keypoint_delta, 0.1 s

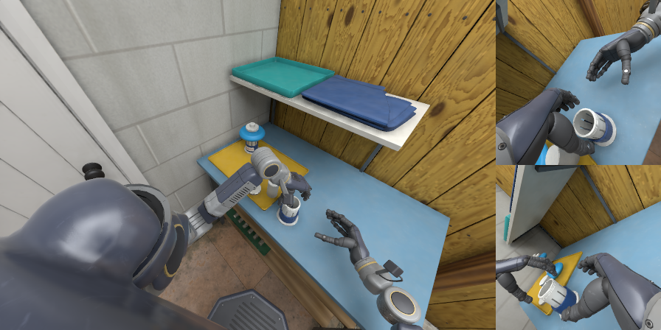R 262 546 247, -76 22 61, 62 0 78, 88, tips 15 -4 125, 21 98 126, 4 99 126, -13 99 122, -28 97 106. L 163 521 326, 1 100 0, -97 1 -25, 81, tips 15 1 125, 21 -95 126, 4 -95 125, -13 -96 122, -28 -95 107. Base. Camera 647, 0 72 69, 100 0 0

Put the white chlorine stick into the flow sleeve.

R500500500497500497503500504t500500500i500500500m500501500r500500500l500501500 L485476530518500500482501501t500492500i500506500m500507500r500509500l500506502 B500500500
